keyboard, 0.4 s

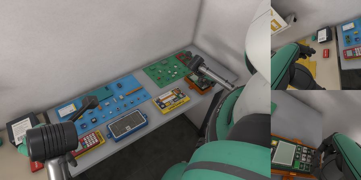R 344 782 704, 0 100 0, 96 0 27, 0, tips 18 40 106, 19 52 107, 7 45 65, -10 42 58, -22 41 52. L -218 472 212, 0 100 0, 83 0 -56, 96, tips 15 12 123, 21 -106 124, 4 -106 125, -12 -107 122, -28 -104 102. Base. Camera 812, -3 75 66, 100 3 0

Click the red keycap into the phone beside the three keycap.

R> a56 r12 w24 q26 z4 thumb 0 -4 1 index 0 6 1 middle 1 0 4 ring 0 -1 4 little -1 -1 5
